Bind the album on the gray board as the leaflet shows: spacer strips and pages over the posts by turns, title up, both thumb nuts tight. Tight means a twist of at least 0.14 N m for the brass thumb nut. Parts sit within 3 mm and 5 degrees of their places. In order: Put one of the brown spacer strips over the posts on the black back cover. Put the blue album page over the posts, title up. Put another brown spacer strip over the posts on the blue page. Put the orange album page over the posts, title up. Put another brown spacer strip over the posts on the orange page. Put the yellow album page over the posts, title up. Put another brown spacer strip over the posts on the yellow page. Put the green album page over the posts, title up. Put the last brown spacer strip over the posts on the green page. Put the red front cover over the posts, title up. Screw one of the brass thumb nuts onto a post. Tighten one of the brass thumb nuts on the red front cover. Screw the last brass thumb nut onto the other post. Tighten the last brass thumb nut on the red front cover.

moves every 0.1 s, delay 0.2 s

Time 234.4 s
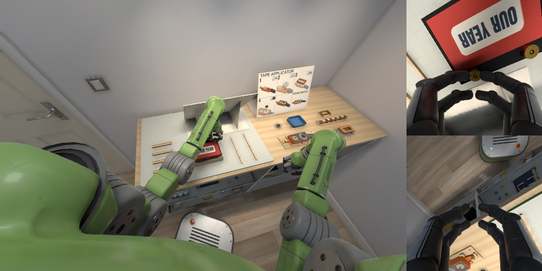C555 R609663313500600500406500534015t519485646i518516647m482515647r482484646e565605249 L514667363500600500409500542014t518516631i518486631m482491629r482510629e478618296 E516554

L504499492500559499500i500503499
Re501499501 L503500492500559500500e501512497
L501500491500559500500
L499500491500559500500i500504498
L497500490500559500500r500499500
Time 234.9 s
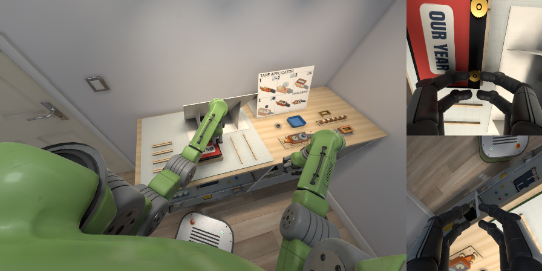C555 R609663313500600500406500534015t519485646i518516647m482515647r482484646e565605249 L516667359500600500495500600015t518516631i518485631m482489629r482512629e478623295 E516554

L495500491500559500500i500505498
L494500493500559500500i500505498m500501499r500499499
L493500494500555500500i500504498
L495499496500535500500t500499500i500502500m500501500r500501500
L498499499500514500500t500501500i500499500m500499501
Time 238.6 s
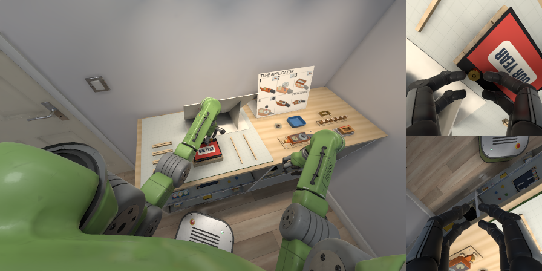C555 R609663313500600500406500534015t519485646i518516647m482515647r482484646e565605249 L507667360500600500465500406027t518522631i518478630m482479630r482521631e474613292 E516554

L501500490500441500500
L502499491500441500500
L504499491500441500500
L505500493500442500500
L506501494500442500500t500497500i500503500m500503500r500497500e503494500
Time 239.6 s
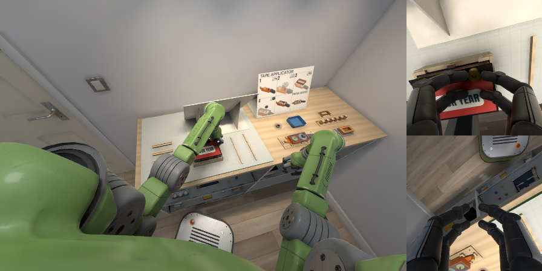C555 R609664313500600500406500534015t519485646i518516647m482515647r482484646e565605249 L512668355500600500600500509018t518517631i518482631m482483630r482517631e474605287 E516554

Lt500497497i500509495m500507496r500493496
L499500499500503500500t500491494i500517490m500515491r500485491
L497500499500518500500t500486491i500522485m500520486r500480486
L494499500500536500500i500520488m500514491r500486491
L492499501500549499500t500485492i500523487m500514492r500486492
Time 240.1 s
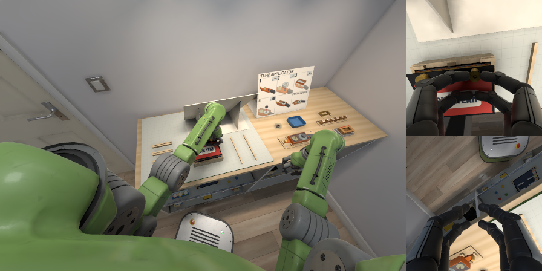C555 R609664313500600500406500534015t519485646i518516647m482515647r482484646e565605249 L512668355500600500600500501014t518516629i518485629m482494626r482507626e474605287 E516554

Re501500500 L491499502500556499500e497511502
L492499504500559500500i500523486e499511503
Re501502501 L493500506500559500500t500485491e500511505
L495500507500559500500
L496500508500559500500
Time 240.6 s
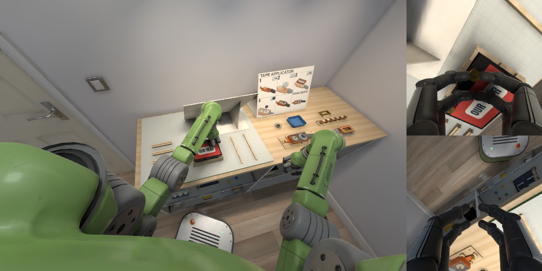C555 R609663313500600500406500534015t519485646i518516647m482515647r482484646e565605249 L508667357500600500556500417014t518515630i518485630m482494627r482506627e473609288 E516554

L499500508500559500500
L500500508500559500500
L502500507500559499500
L504500507500559500500
Re501499501 L506500505500559500500e506509509
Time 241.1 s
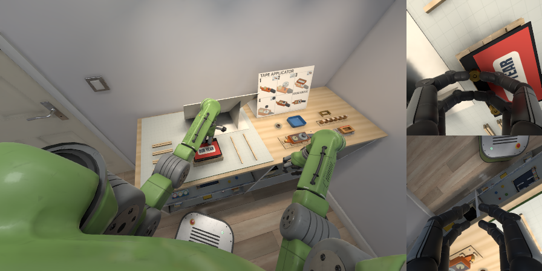C555 R609663313500600500406500534015t519485646i518516647m482515647r482484646e565605249 L508667361500600500453500412014t519515630i518485630m482494627r482506627e474613292 E516554

L507500504500560500500
L507500502500560499500
L508500500500559500500
L508500498500559500500
L508500497500559500500
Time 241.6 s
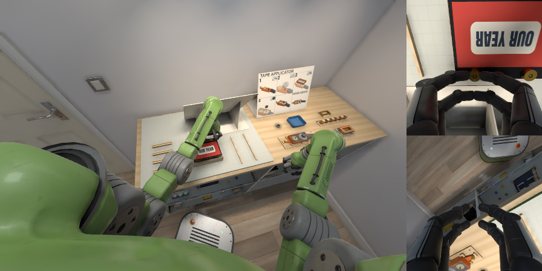C555 R609663313500600500406500534015t519485646i518516647m482515647r482484646e565605249 L512668363500600499400500501014t519515630i518485630m482494627r482506627e477616296 E516554

L507500495500559499500
L506500493500559499500
L504500492500559500500
Re501499501 L503500491500560500500e501513497
L501500490500559499500
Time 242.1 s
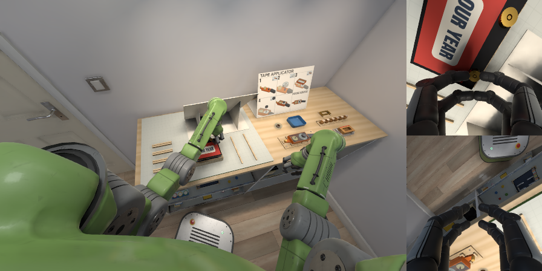C555 R609663313500600500406500534015t519485646i518516647m482515647r482484646e565605249 L516668361500600499454500589014t519515630i518485630m482494627r482506627e478620295 E516554

L499500490500558499500
L497500491500554500500
L496500492500549500500
L496500494500542500500
L496500496500535499500
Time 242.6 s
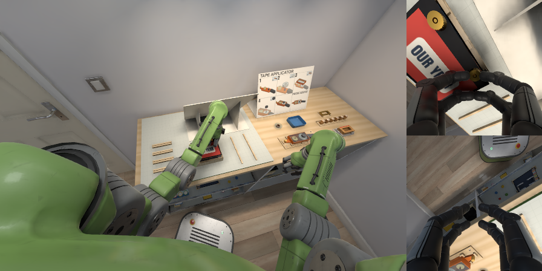C555 R609663313500600500406500534015t519485646i518516647m482515647r482484646e565605249 L515668357499600500550501586013t519515630i518486630m482494627r482506627e478626293 E516554

L495499497500529499500
L496499498500525500500
L497500498500520500500
L497500498500515500500
L498499499500508500500
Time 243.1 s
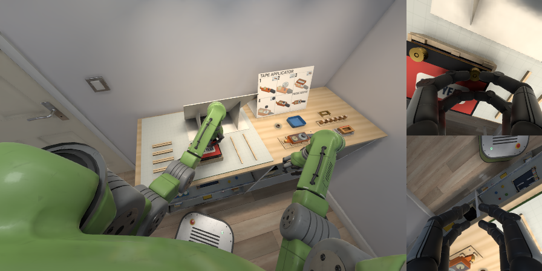C555 R609663313500600500406500534015t519485646i518516647m482515647r482484646e565605250 L514668355500600500586500550013t519515630i518486630m482494627r482506627e477628292 E516554

L499500500500503500500
hold
hold
L497499499500514499500
L495499498500527499500
L495500499500530500500
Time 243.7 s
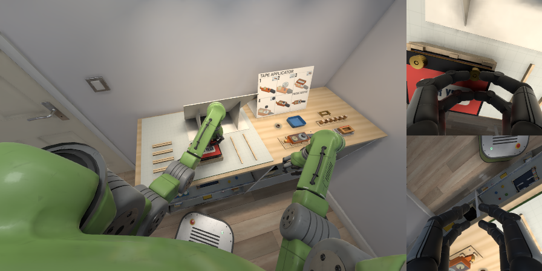C555 R609663313500600500406500534015t519485646i518516647m482515647r482484646e565605250 L513668355500600500590500543013t519515630i518486630m482494627r482506627e476629291 E516554

L496500499500525500500
L497499500500515500500
hold
hold
L499500500500500500500
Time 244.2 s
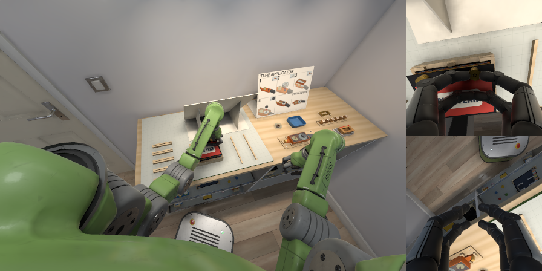C555 R609663313500600500406500534015t519485646i518516647m482515647r482484646e566605250 L512668355500600500600500505013t519515630i518486630m482494627r482506627e476630291 E516554

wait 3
Lt500487492i500520488m500512492r500488492
Lt500494497i500509496m500506497r500494497
Lt500501500i500501500m500500501r500500501
Li500499500m500499500r500501500
Lt500502500i500498500m500498500r500502500
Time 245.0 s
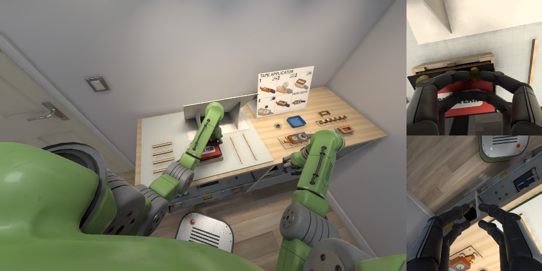C555 R609663313500600500406500534015t519485646i518516647m482515647r482484646e565605250 L512668355499600500600501505013t519515630i518486630m482494627r482506627e476630291 E516554

Lt500502500i500498500m500497500r500503500
Lt500504500i500496500m500495500r500505500
Lt500507500i500492500m500489502r500511502
Lt500504500i500495500m500489502r500511502
Li500498500m500491502r500509502
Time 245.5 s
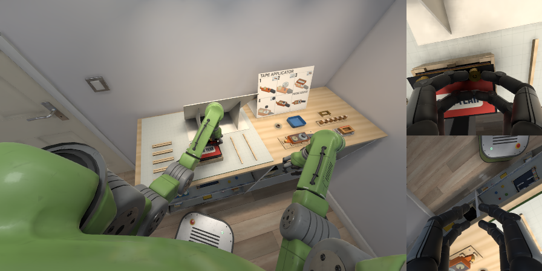C555 R609663313500600500406500534015t519485646i518516647m482515647r482484646e565605249 L512668354499600500600501505021t519519631i518482631m482490628r482511628e476630291 E516554

L500499499t500499500
Lm500498501r500502501
Lm500499501r500501501
L499499499
hold
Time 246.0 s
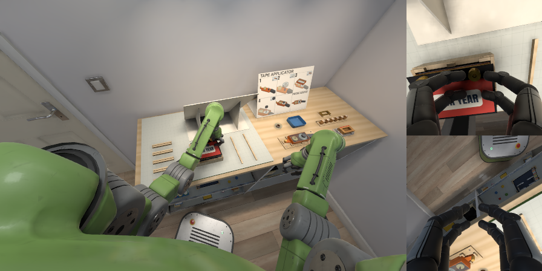C555 R609663313500600500406500534015t519485646i518516647m482515647r482484646e565605249 L512668354499600500600501505027t519522631i518478631m482479630r482521631e476630291 E516554

hold
L500496499500497500500
L500491500500494499500
L501485500500489499500
L502480498500484500500
L503475492500480500500
L504472484500477500500
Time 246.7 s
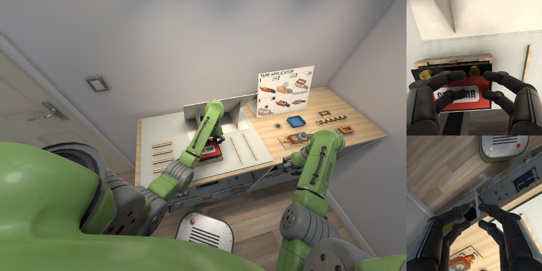C555 R609663313500600500406500534015t519485646i518516647m482515647r482484646e565605249 L513662354500600500598500520027t519522631i518478631m482479630r482521631e476626291 E516554

L506472471500475500500
L507475460499475501500
L507480452499476500500
L506485451499477500500
L506489452499479500500
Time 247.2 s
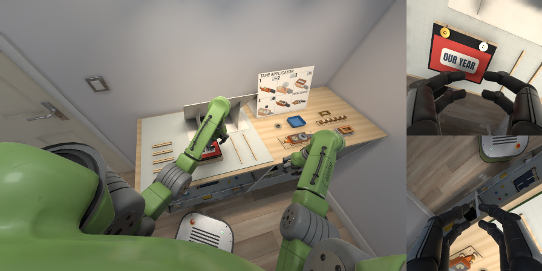C555 R609663313500600500406500534015t519485646i518516647m482515647r482484646e565605249 L516649338500600501580499560027t519522631i518478631m482479630r482521631e473615280 E516554

L506493455499482500500
L504496464499486501500
L503498474498491501500
L501500486498496500500
hold
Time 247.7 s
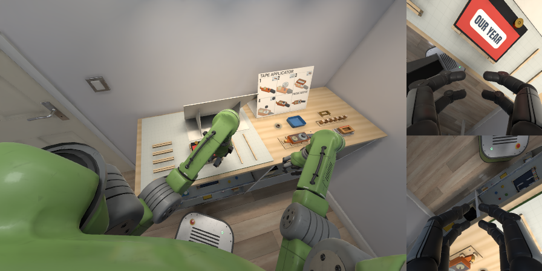C555 R609663313500600500406500534015t519485646i518516647m482515647r482484646e566605250 L519645319500600500559500581027t519522631i518478631m482479630r482521631e468610268 E516554

hold
L499500500500500500500
hold
hold
hold
hold
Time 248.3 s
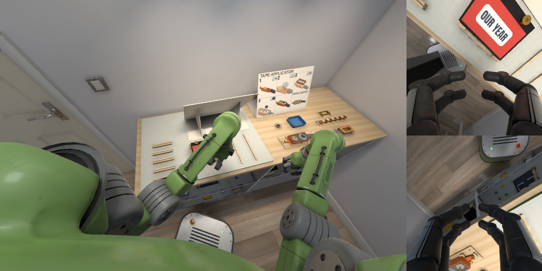C555 R609663313500600500406500534015t519485646i518516647m482515647r482484646e565605250 L519646317500600500558500581027t519522631i518478631m482479630r482521631e467610267 E516554

hold
L500500499
hold
L499500498
hold
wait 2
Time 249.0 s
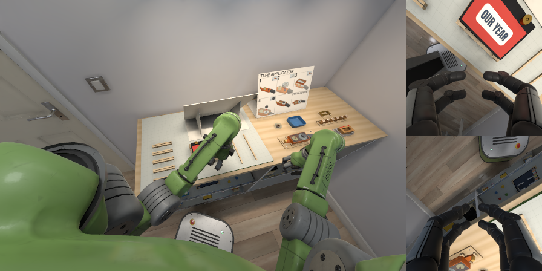C555 R609663313500600500406500534015t519485646i518516647m482515647r482484646e565605250 L519646317500600500558500581027t519522631i518478631m482479630r482521631e467610267 E516554

hold
hold
hold
hold
hold
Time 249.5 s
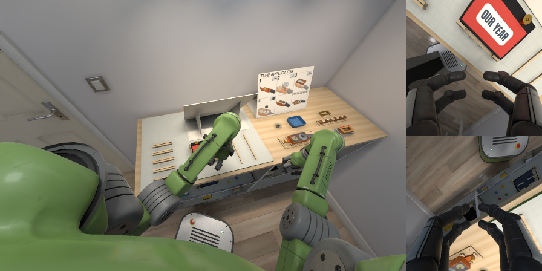C555 R609663313500600500406500534015t519485646i518516647m482515647r482484646e565605250 L519646317500600500558500581027t519522631i518478631m482479630r482521631e467610267 E516554

hold
hold
hold
hold
hold
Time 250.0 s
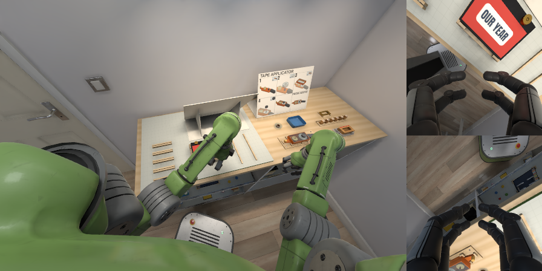C555 R609663313500600500406500534015t519485646i518516647m482515647r482484646e565605250 L519646317500600500558500581027t519522631i518478631m482479630r482521631e467610267 E516554

done
